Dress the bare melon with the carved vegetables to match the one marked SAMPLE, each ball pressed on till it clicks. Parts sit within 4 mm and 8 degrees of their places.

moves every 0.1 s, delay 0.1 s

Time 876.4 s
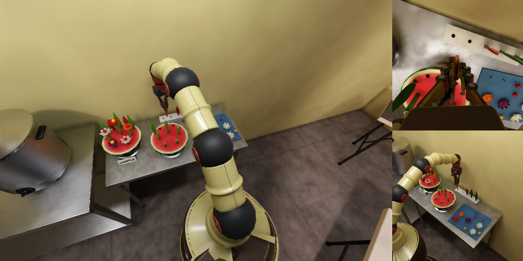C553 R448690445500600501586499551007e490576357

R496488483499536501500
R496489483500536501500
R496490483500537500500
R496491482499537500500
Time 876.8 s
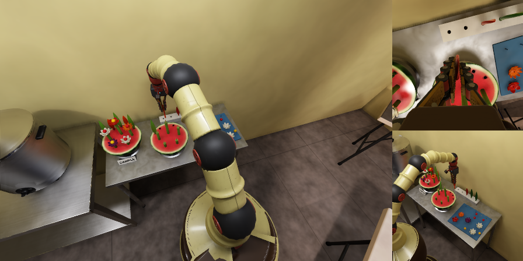C553 R445686437500600501600500492007e489571352

R496492481499537500500
R496492481500536500500
R496494481500536500500
R496495481500537501500
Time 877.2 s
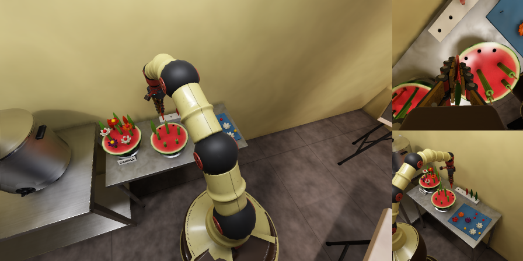C553 R444683431500600500585500447007e489566347

R496498481499537501500
R496501482499536500500
R497504484500533500500
R498507486500523500500
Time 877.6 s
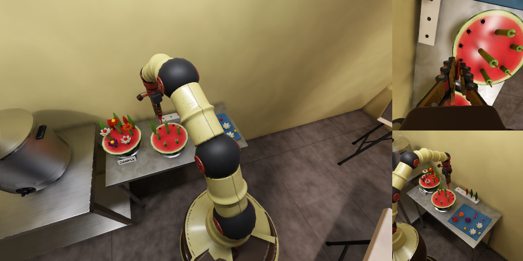C553 R442684423500600500546500411007e488563344

R499508489500512500500
R499506493
R500503497
hold
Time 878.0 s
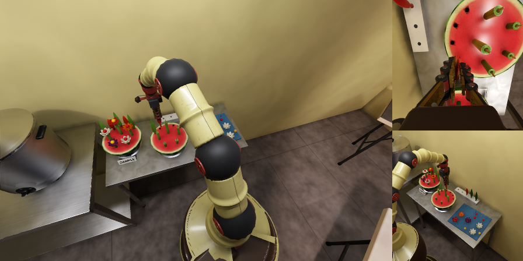C553 R441687420501600500530500405007e488563343

hold
hold
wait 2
R502499500
hold
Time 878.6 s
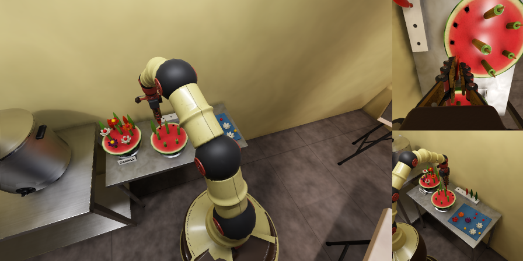C553 R441687420501600500531500405007e488563343

hold
hold
R497501498500500501500
R493504498
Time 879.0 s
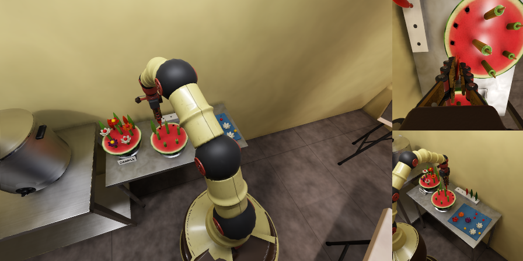C553 R440688420500600500531500405007e488563343

R494507498
R498507499500501501500
R501508499
R502508499
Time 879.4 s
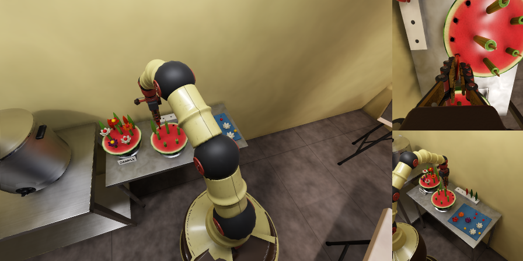C553 R439692419499600500530500405007e487565344

R501511499
R501514499
R501513499
R501508499
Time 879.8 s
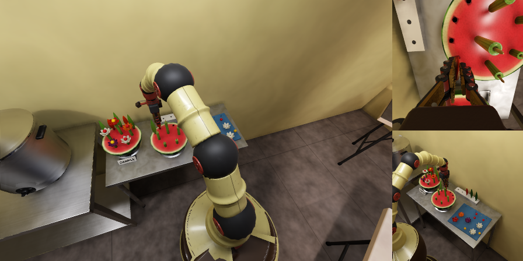C553 R439698419499600499530500405007e485568346

R501502499
hold
hold
R501499499500499500510
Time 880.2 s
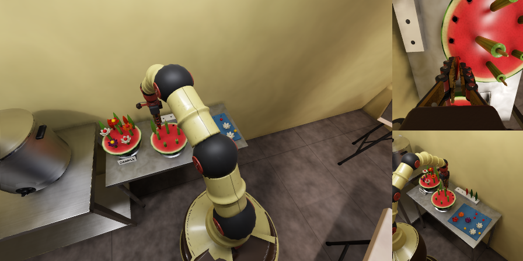C553 R439699419499600500530500405007e485569346

R501499500500499500506
R501499499500500500500
hold
hold
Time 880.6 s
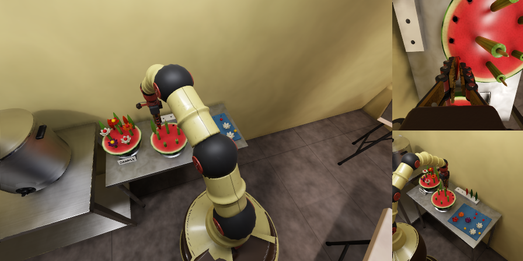C553 R439699419499600500530500405012e485569346

R501499500
R501498500500500500511
hold
R501498499
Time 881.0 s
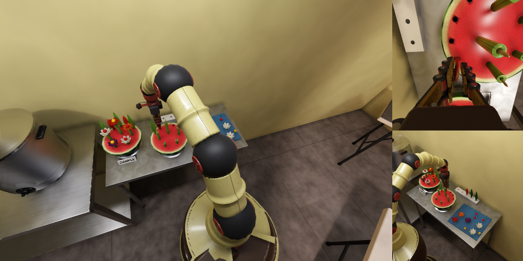C553 R439699419499600500530500405013e485569346

hold
hold
hold
hold
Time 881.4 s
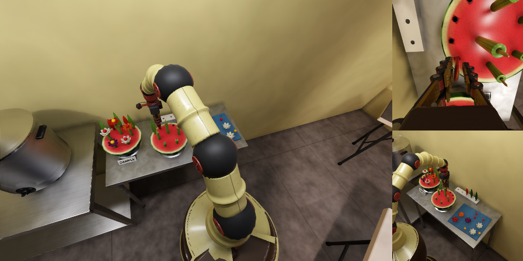C553 R439699419499600500530500405024e485569346

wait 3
R501496499
R501493499
R501485500
R501477500
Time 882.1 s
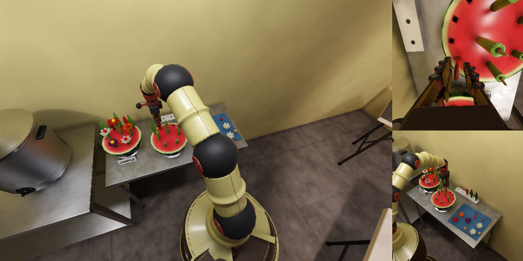C553 R439696419499600500530500405024e486568345

R501468500
R502465500
R507472506
R514483515
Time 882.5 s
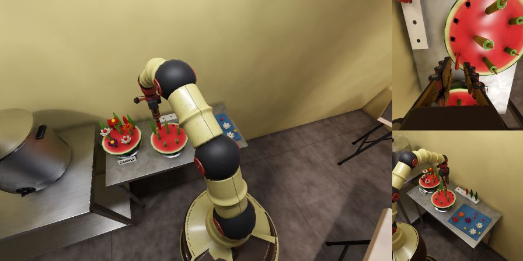C553 R440683421499600500530501405024e488562343

R524493527
R531496537
R535497540
R536499540
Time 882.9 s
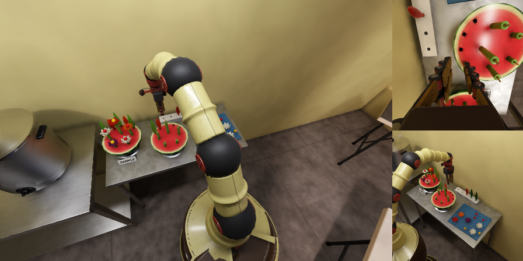C553 R451682435499600499530500405024e493566350

R536500539501500499500
R535502539
R534504539
R534505539
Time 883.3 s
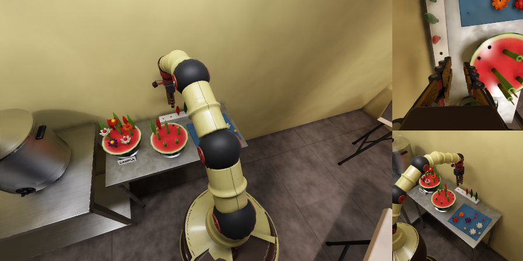C553 R464683450500600499530499405024e499575360

R533508538
R531509535
R523508525
R514505514
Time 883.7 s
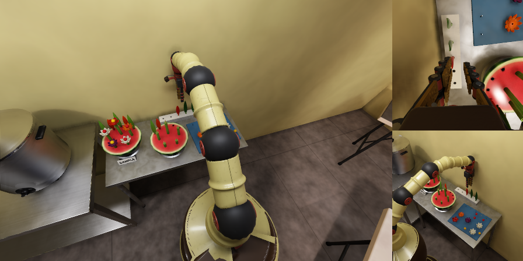C553 R478688466499600499530499405024e504587369

R506502505
R502500501
hold
hold
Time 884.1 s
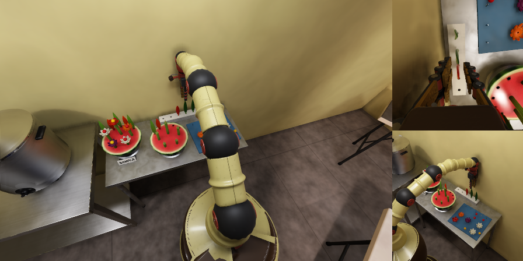C553 R480689469500600500530500405024e505589371

hold
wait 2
R499498497
hold
hold
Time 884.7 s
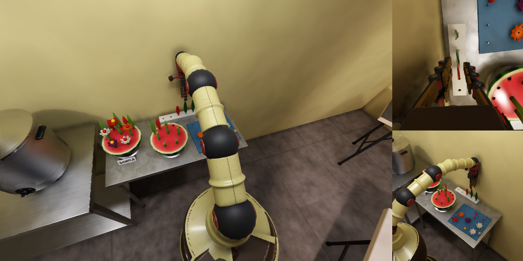C553 R480689469500600500530500405024e505589370

hold
R500503498
R499509498
R499518497
R499524498
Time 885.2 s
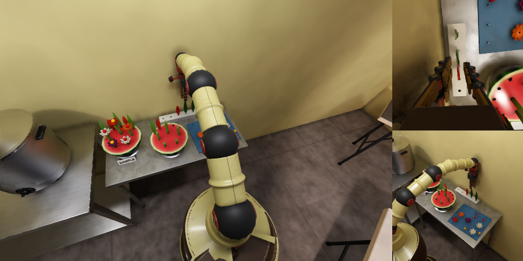C553 R479693469500600500530500405024e505591371

R500526498
R500523498
R500519498
R500515498
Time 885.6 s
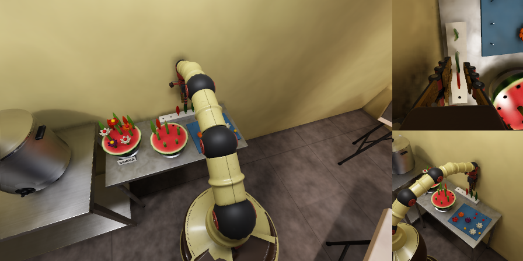C553 R480703468500600500530500405024e504596373

R500510498
R500508498
hold
hold
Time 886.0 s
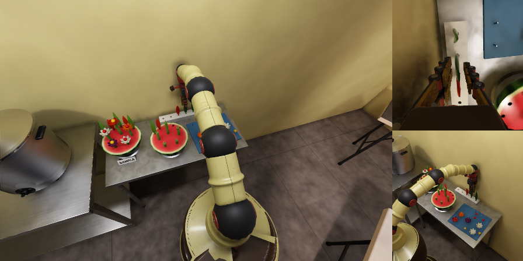C553 R479709468500600500530500405024e504599374

hold
R501498498500500500476
hold
R500498498
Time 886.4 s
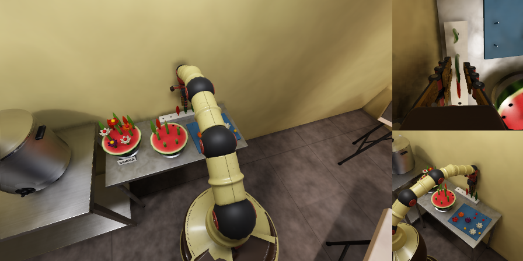C553 R480709469500600500530500405024e504599374

hold
hold
hold
hold
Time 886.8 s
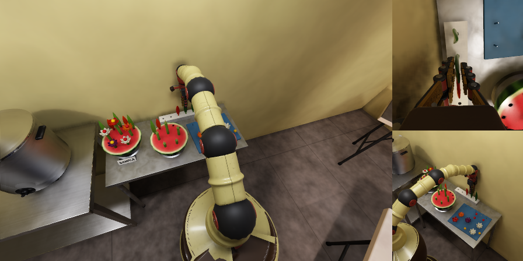C553 R480709468500600500530500405007e504599374

hold
hold
hold
hold
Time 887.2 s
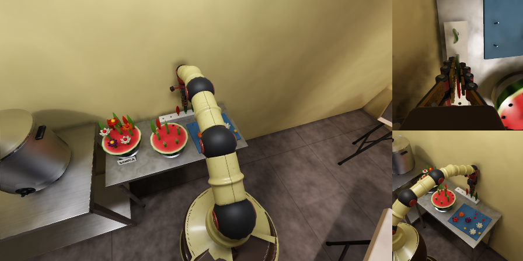C553 R480709469500600500530500405006e504599374

hold
R500496498
R500493498
R500486498
R500479498
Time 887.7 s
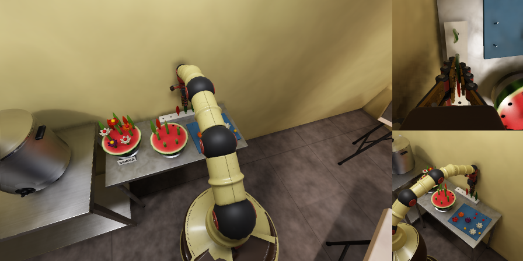C553 R480706468500600500530500405006e504597373

R498474496
R496475492500497499500
R493480488500485499500
R490485486500473500500
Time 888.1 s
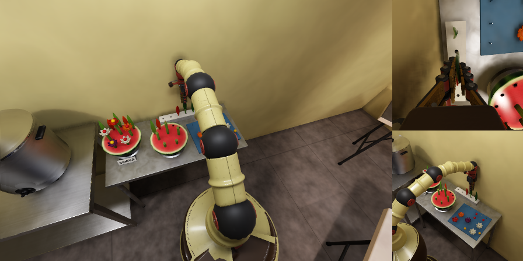C553 R478697466500600500539500408006e504590370

R489487485499467500500
R489487484499465500500
R489488484500465500500
R489488483500465500500
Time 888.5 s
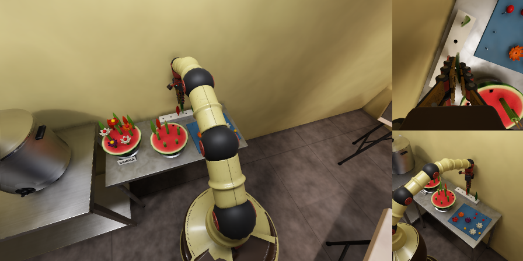C553 R473692459500600500583500444006e502583366

R488488483500465500500
R488488483500465500500
R488490483500465499500
R489490483500465499500
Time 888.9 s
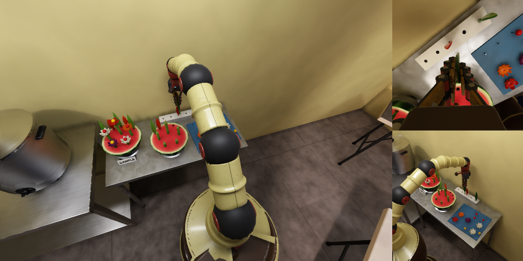C553 R468688453500600500600500493006e500577361

R488490483500465500500
R488490483499465500500
R488490483499466500500
R488491482500466500500
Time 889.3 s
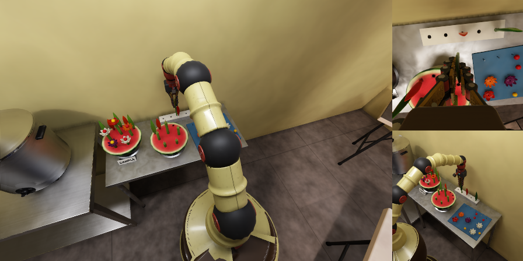C553 R463685447500600500593500537006e498572357

R488491482500465500500
R489491482500465500500
R488492483500465500500
R487493483500465500500
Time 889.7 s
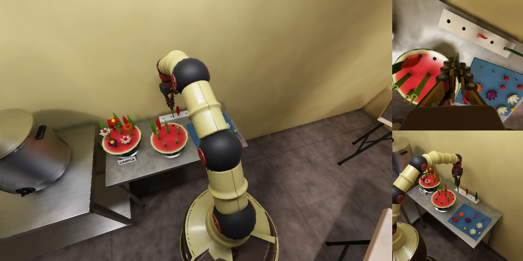C553 R458682440500600500562500579006e496568352

R488493483500465500500
R488493482500465500500
R488494482500465500500
R488496481500466499500
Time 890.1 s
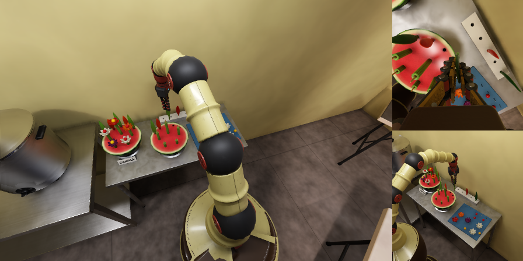C553 R452680432500600500508500600006e494564348

R488497483500466500500
R488499483499469500500
R490501485499480500500
R492502487500491500500
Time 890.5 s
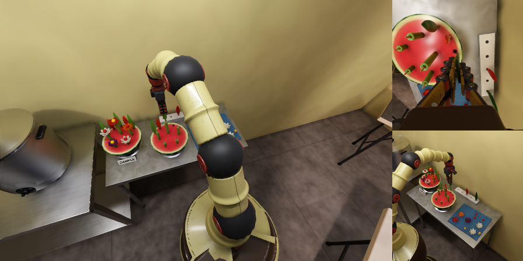C553 R448681427500600499472500596006e492562345

R495501491
R498500495
R500499498
Re497501505
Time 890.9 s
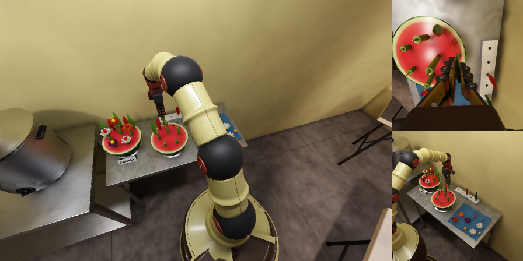C553 R446681424500600500470500595006e491562344

hold
hold
R505501501500499500500
R509504504499499500500
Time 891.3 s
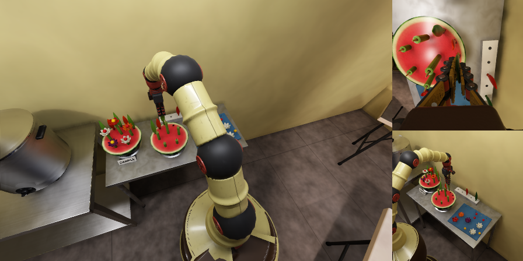C553 R447682425500600500470500595006e492561344

R508507504499500500500
R504508502
R501508499
R501508498
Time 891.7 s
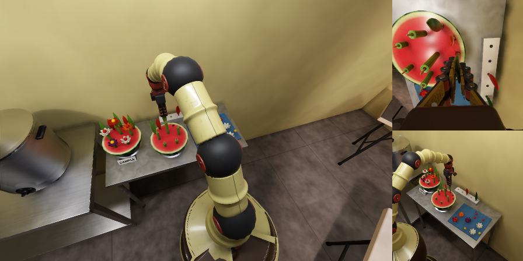C553 R449686426500600499470501595006e492564346

R501511498
R501514499
R500512500
R500508500
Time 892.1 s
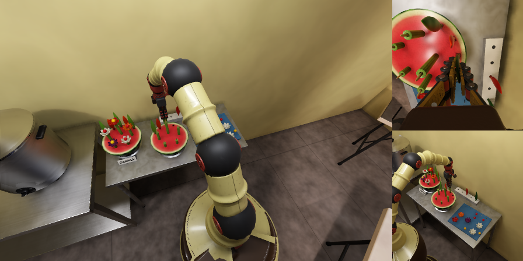C553 R449692426500600499470501595006e491566348

hold
hold
R501499498
hold
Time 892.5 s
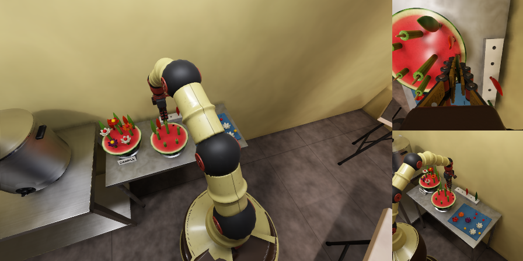C553 R449693426500600499470501595006e491567348

R501500499
R502500499
hold
hold
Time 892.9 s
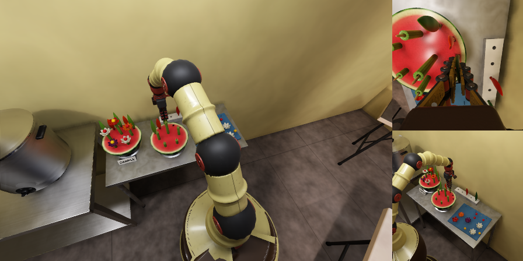C553 R449693426500600499470501595006e491567348

R501500499500500499500
hold
R501500499500500499510
R502500499500500500507
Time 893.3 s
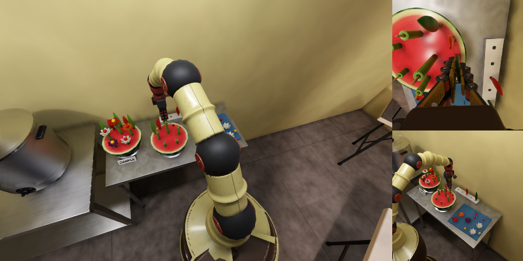C553 R449693426500600499470501595006e491567348

hold
hold
R501500499500500499500
hold
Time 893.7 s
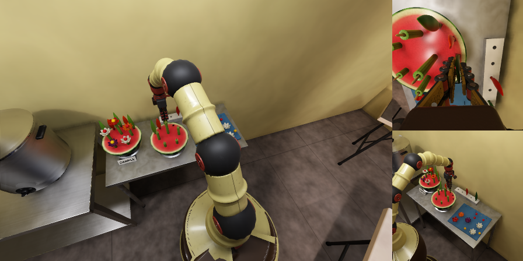C553 R449693426500600499470501595013e490567348

R500498499500500500511
hold
hold
hold
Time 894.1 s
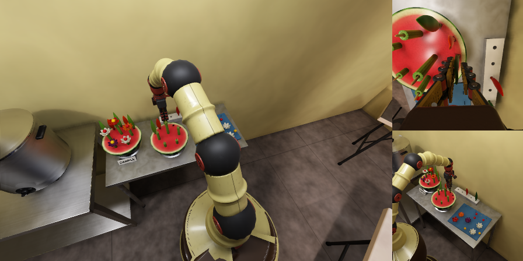C553 R449693426500600499470502595013e490567348

R501498499
hold
hold
hold
